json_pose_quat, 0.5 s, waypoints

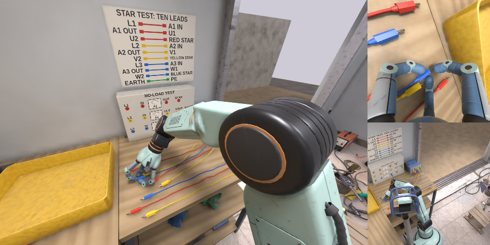R 458 222 858, -9 61 -79, 80 51 30, 20, tips 0 -17 131, 16 9 132, -15 10 132. Base. Head -24 30. Camera 99 173 1307, 79 -35 -51, -41 -91 0
{"arm": {"position": [0.458, 0.222, 0.858], "rotation": [0.182, -0.414, -0.851, -0.268], "gripper": 0.020, "thumb": [0.000, -0.017, 0.131], "index": [0.016, 0.009, 0.132], "middle": [-0.015, 0.010, 0.132]}, "base": [0.000, 0.000, 0.000], "head": [-0.420, 0.532]}

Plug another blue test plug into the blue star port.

{"arm": {"position": [0.458, 0.221, 0.855], "rotation": [0.182, -0.412, -0.851, -0.270], "gripper": 0.012, "thumb": [0.000, -0.013, 0.132], "index": [0.012, 0.007, 0.132], "middle": [-0.012, 0.007, 0.133]}, "head": [-0.419, 0.532]}
